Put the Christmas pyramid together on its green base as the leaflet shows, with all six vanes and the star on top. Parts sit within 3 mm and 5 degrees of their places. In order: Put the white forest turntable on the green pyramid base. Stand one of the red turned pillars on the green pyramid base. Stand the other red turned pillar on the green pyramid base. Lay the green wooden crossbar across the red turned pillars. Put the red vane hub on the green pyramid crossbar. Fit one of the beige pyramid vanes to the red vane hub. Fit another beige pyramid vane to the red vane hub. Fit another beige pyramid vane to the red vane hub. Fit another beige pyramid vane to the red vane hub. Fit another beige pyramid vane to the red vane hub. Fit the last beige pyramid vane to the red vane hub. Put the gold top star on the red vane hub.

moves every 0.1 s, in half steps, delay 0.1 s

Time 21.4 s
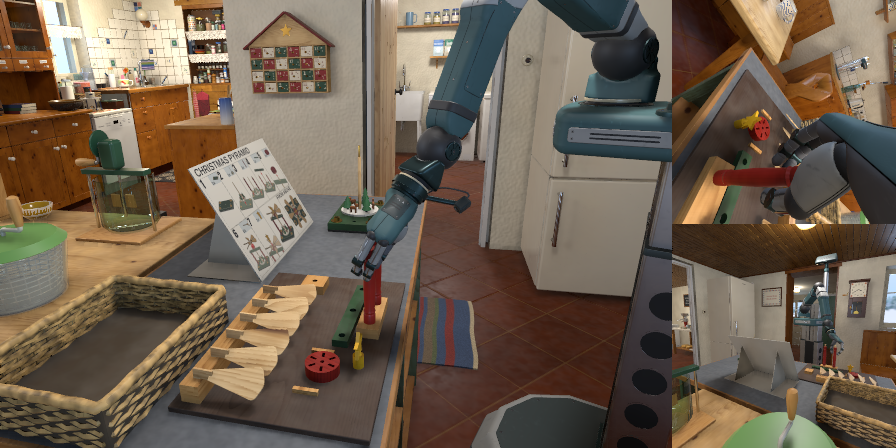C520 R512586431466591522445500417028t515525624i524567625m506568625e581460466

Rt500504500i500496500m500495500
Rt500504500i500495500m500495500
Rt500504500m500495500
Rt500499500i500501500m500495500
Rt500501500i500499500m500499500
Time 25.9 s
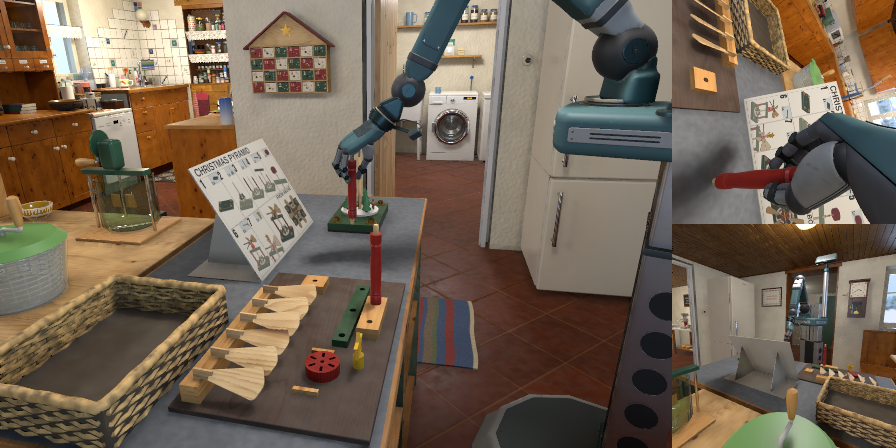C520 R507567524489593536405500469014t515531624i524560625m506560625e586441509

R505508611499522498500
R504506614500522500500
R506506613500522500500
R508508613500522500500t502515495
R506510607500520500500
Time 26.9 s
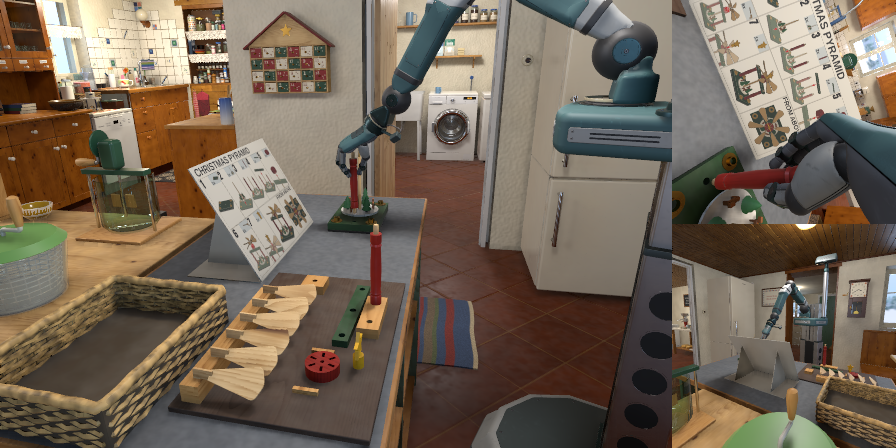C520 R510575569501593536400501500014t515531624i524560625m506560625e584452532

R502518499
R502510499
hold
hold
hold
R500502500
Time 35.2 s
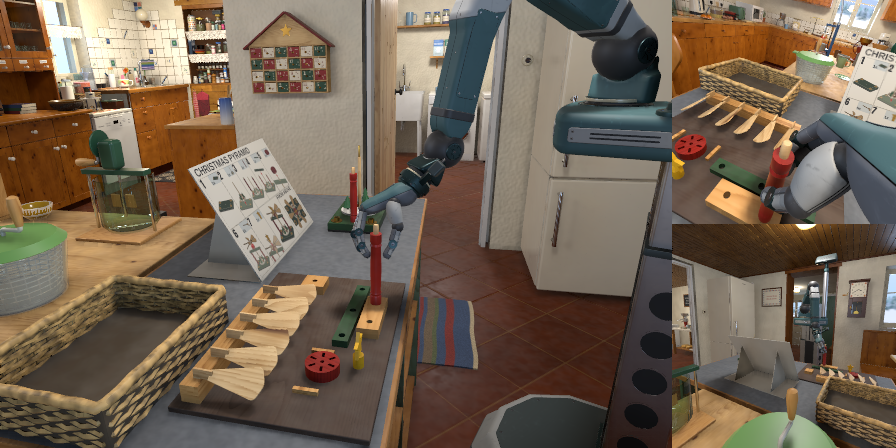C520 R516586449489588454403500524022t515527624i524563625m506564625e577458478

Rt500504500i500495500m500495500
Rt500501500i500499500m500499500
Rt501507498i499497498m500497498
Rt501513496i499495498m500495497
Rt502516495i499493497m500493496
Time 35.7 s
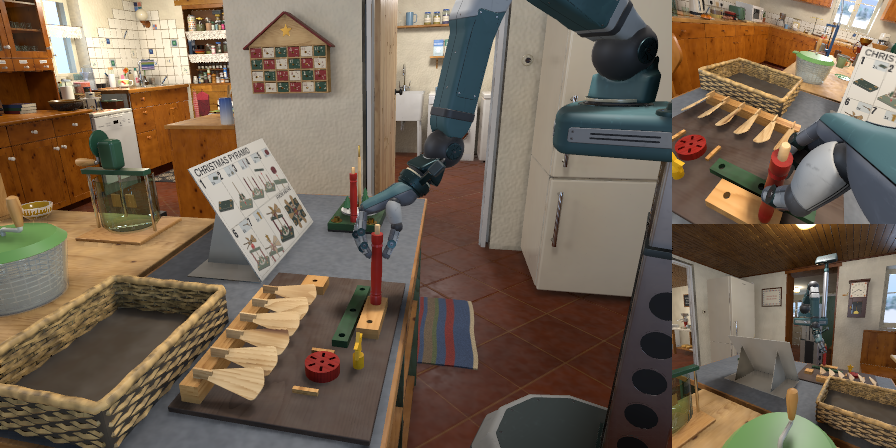C520 R516586449489588454403500524017t515528625i524560626m506560626e577458478

R500496500
R500490500t501515496i498492498m499492497
R500484500
R500482500
R500478500
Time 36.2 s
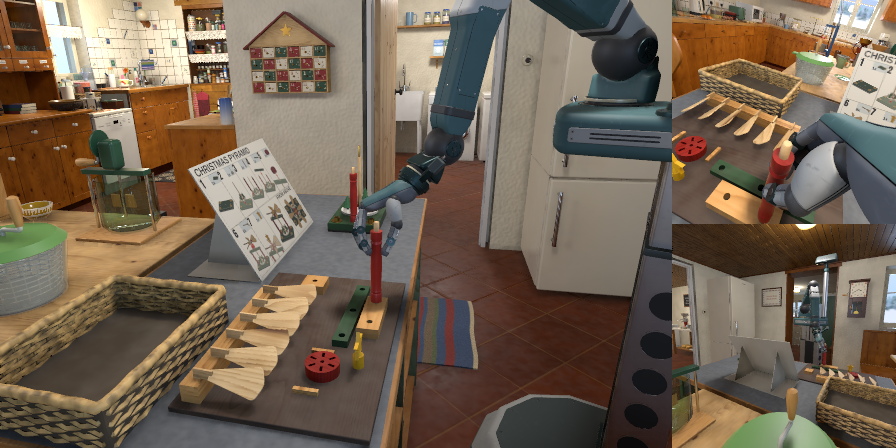C520 R516585449489588454403500524015t516530624i524559625m506560625e578456478

R500474500
R502474499
R502478499
R500484500
R500490500
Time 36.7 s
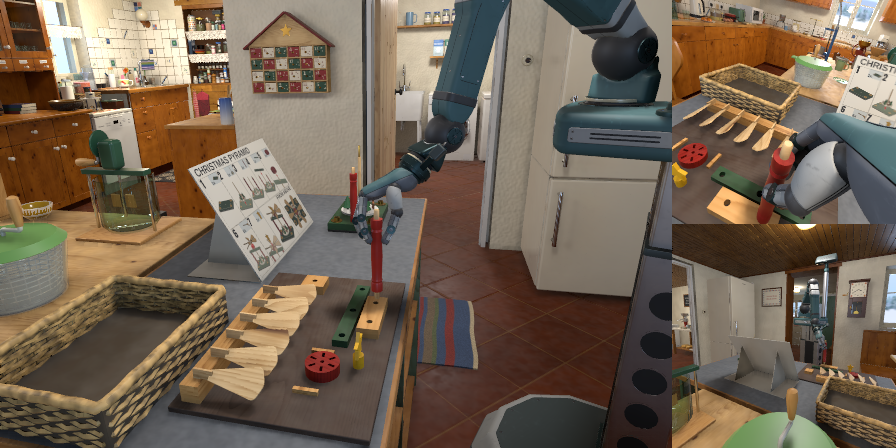C520 R516579449489588454403500524015t516530624i523559626m506560625e581451479

hold
hold
hold
R504498526500504500500
R511496555500510500500
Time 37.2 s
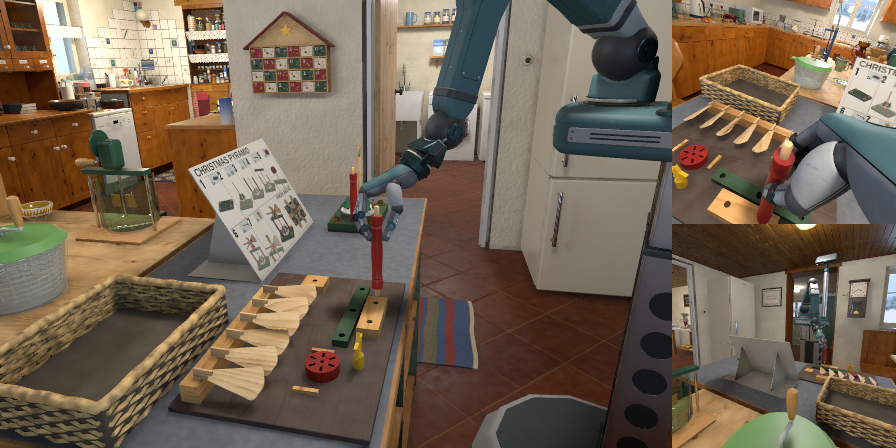C520 R516577449489588454403500524015t516530624i523559626m506560625e581450479

R518494585500516500500
R519494601500520500500t500515495i499492497m500493497
R519492609500522500500
R522494612500524500500
R522494612500524500500
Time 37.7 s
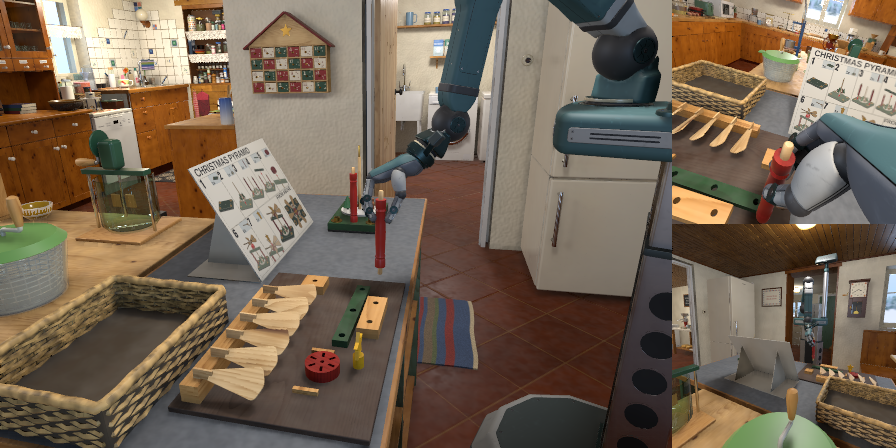C520 R520576473481588456408500540015t515530624i524559625m506560625e582447489

R522494612500524500500
R520492613500526500500
R520492613500526500500
R521494615502526499500
R521494615502526499500
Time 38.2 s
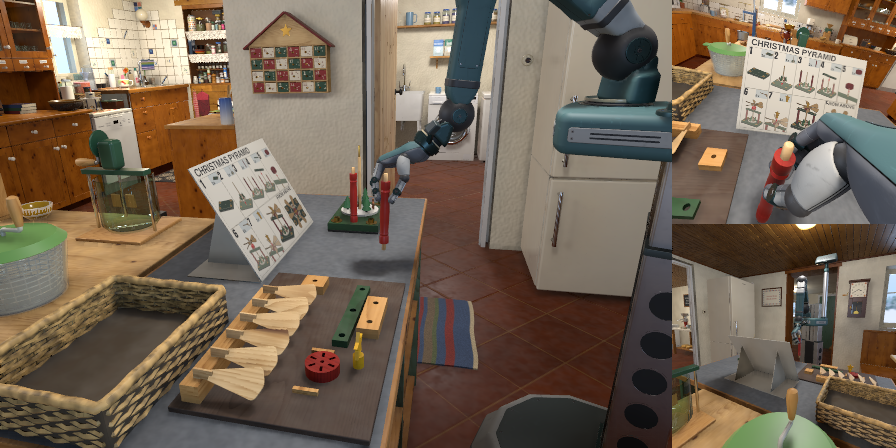C520 R526574501472588461420500559014t515530624i524559625m506560625e584443504

R520492613502526499500
R522492612500528500500
R523494614500528500500
R523494614502526499500
R523492614502526499500
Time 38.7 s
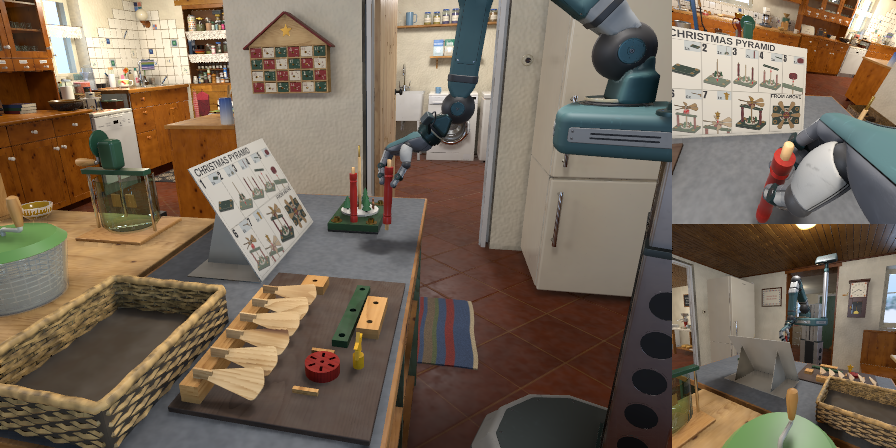C520 R531572529464588469436500577014t515530624i524559625m506560625e588441518

R523492614500526500500
R523494614500526500500
R523492614502526499500
R523492614502524499500
R523492614502524499500
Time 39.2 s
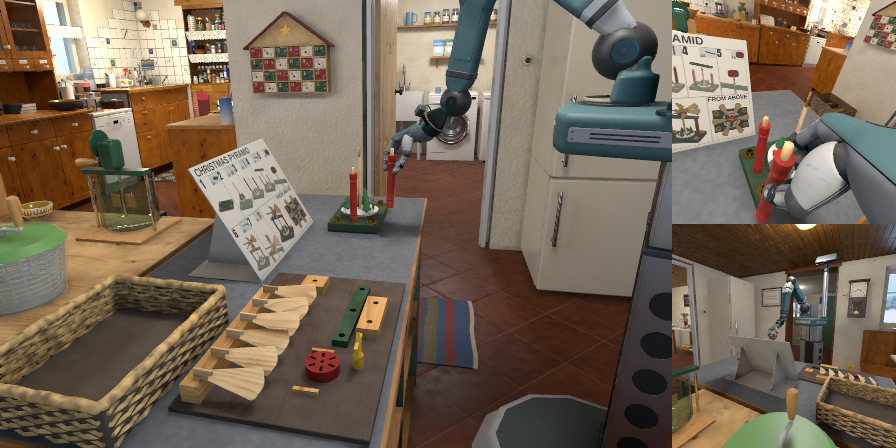C520 R536570558458588478455501589014t515530624i524559625m506560625e594441531

R525494614500524500500
R523492614500522500500
R523492614502520499500
R522494612502520499500
R513494611500518500500
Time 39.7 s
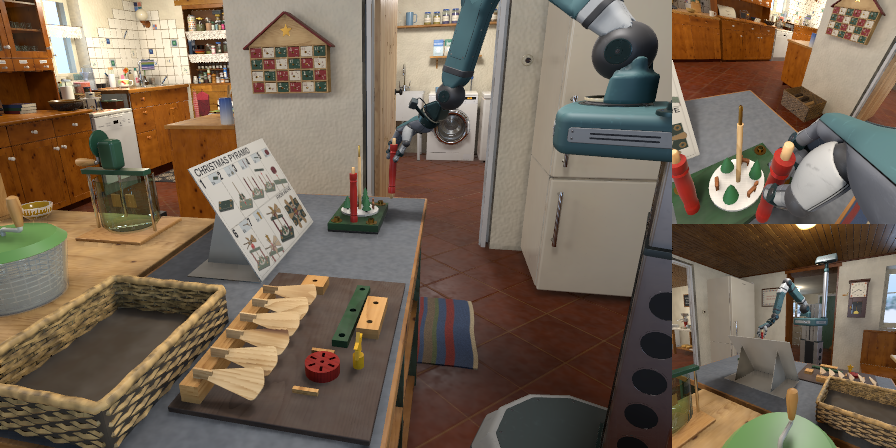C520 R541569587455588487473500596014t515530624i524559625m506560625e600442542

R498494607502514499500
R466500592502506499500
R432506571502498499500
R410512547502492499500
R409518530504490499500
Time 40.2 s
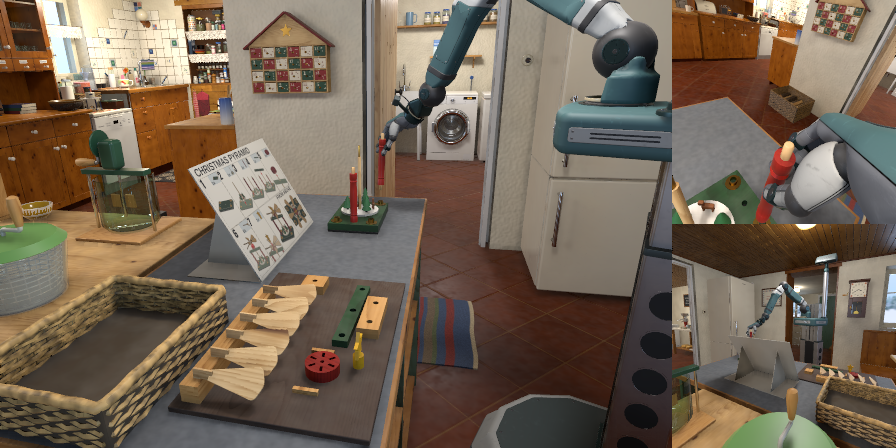C520 R532569609454588490479500598014t515530624i524559625m506560625e600450551

R438532517502492499500
R469544508502496499500
R490542501
R497532499
R499520498
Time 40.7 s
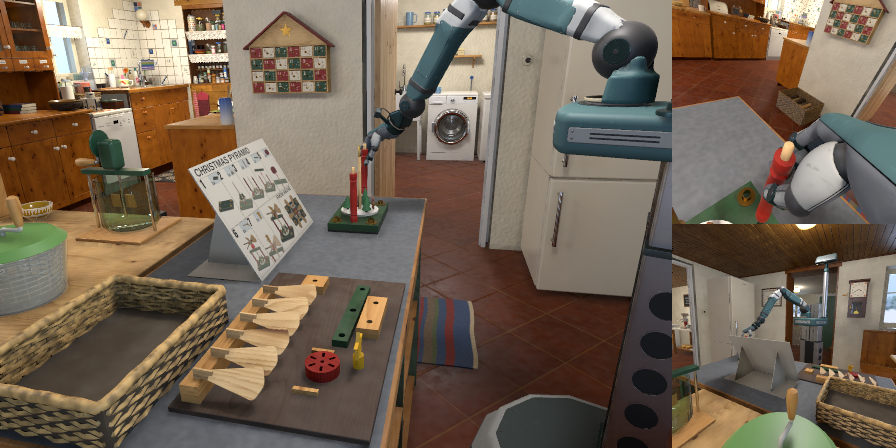C520 R521577613456589489475500597014t515530624i524559625m506560625e593462554

R500510500t499515496m500494498
hold
hold
hold
R499502498499498498500
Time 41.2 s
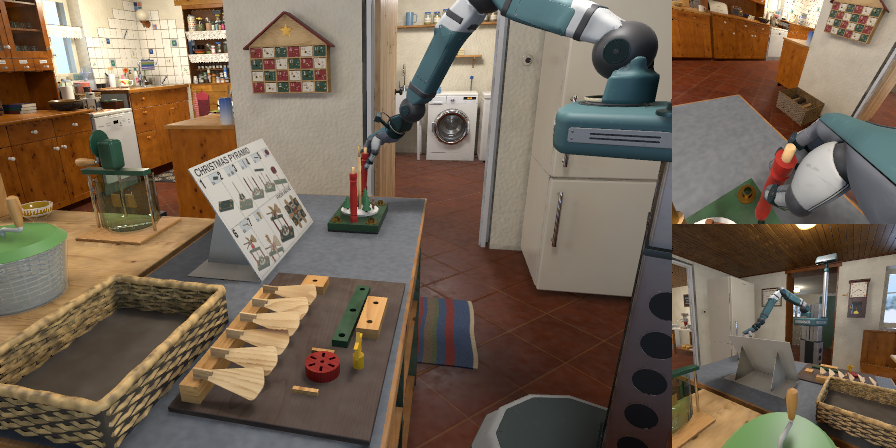C520 R521580613456589489475499597015t514530624i524559625m507560626e592464555

R497504499498496494500
R497506499498496492500
R500504500
R500506500t502515496i499493498m499492497
R500508500
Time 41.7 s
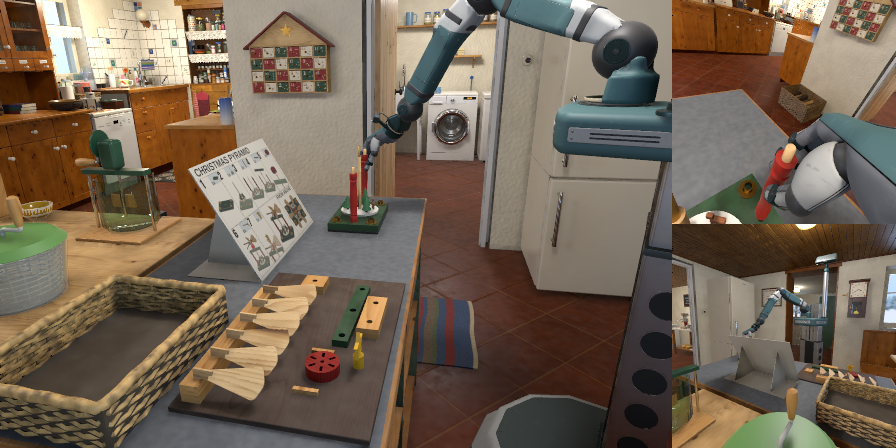C520 R520581612459590487473501596015t514530624i524559625m507560626e592465555

R500510500
R500510500
R500512500
R500512500
R500512500
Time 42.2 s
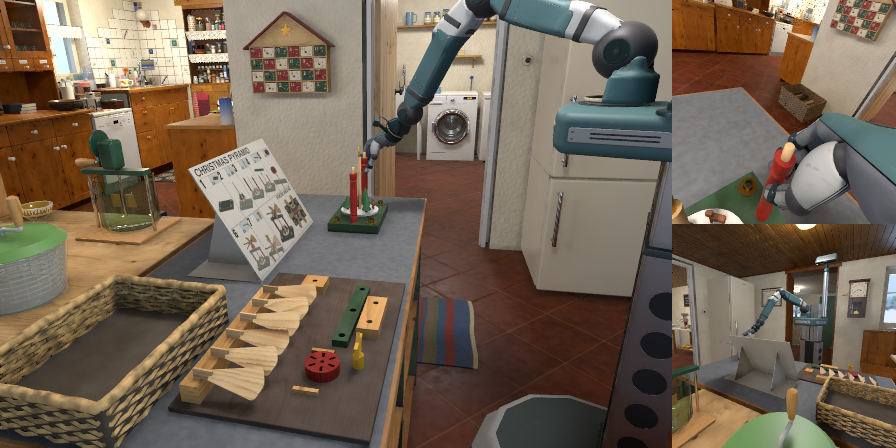C520 R520584612459590487472501596014t514530624i524558625m506560626e591467556

R500512500
R502510499
R502506499
hold
hold
Rm500493497
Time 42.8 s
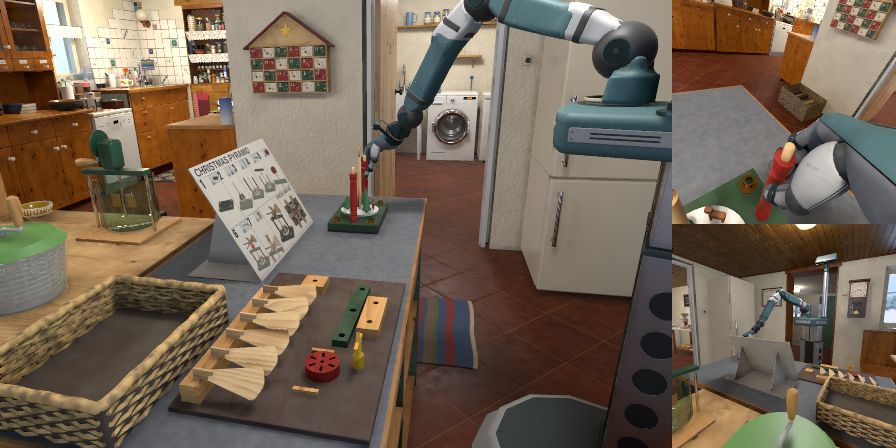C520 R521586612459590487473501596014t515530624i524558625m506560626e590469556

Rt501507499i499497499m500497499
Rt500499500i500501500m500501500
Rt500498500i500503500m500502500
Rt500496500i500504500m500504500
Rt500491500i501512500m500511500
Ri500511500
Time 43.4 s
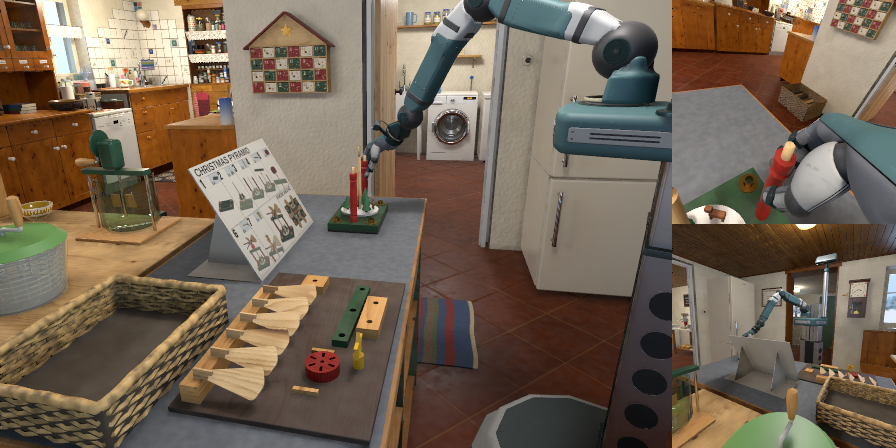C520 R521586612459590487473501596022t515526624i525562626m506563626e590469556

Rt500497500i499507500
Rm500502500
hold
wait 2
R505484503
R509464503501500497500
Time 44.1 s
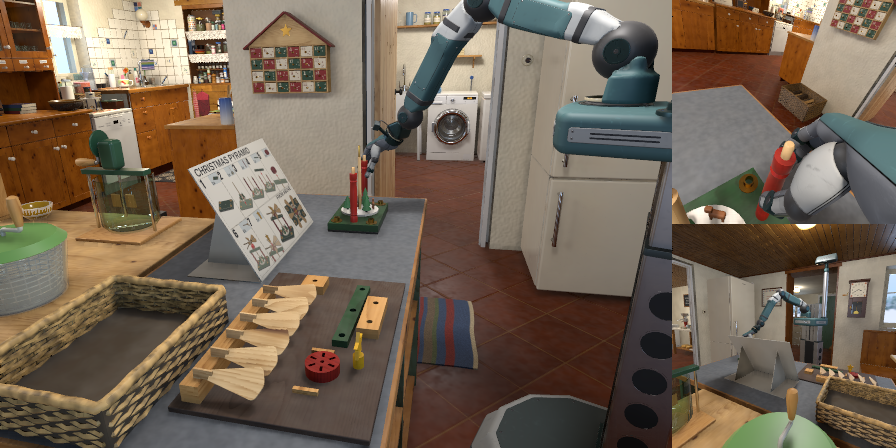C520 R521586612459590487473501596035t515522625i524571626m506572626e590469556

R516444505
R524432503
R533426492500502500500
R540428475500502500500
R535442445498498501500
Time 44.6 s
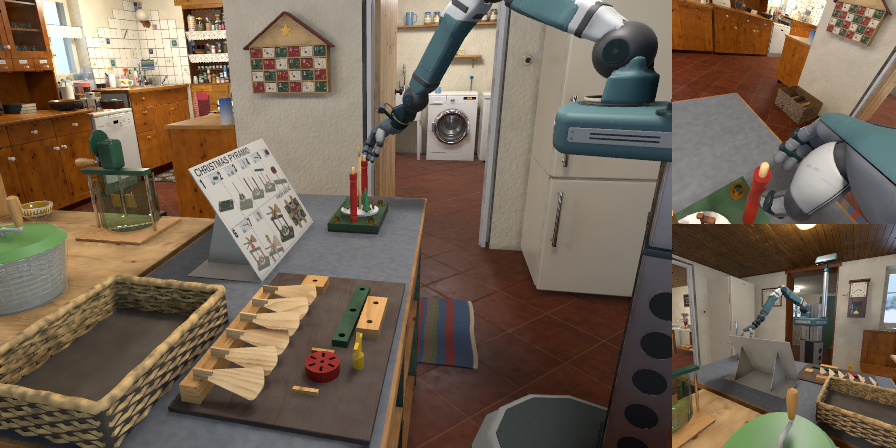C520 R525574613460591488473501596035t515522625i524571626m506572626e596456553

R525460419498494501500
R503484401498488501500
R483500392498484501500
R474510389497480499500
R473510387499480498500
